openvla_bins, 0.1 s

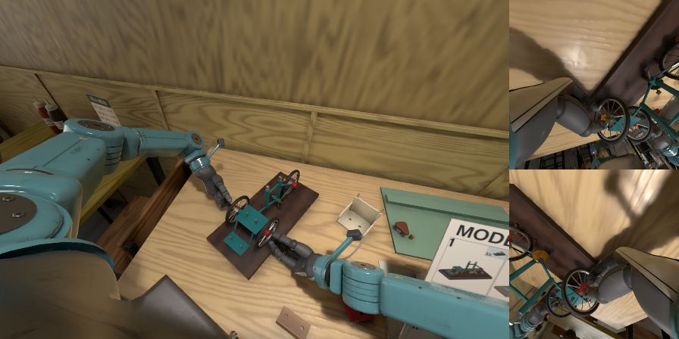R 56 182 549, -75 -47 47, 0 71 71, 15, tips 15 32 125, 21 62 125, 4 62 125. L -76 99 632, 59 56 -57, 0 -71 -70, 13, tips 15 -28 124, 15 -68 127, 6 -44 74. Base. Head 36 45. Camera 582, 0 -71 -70

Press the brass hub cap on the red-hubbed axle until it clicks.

128 128 128 128 128 128 44 128 128 128 128 128 128 128 128 128 128 128 128 128 128 128 38 128 128 128 128 128 128 128 128 128 128 128 128 128 128
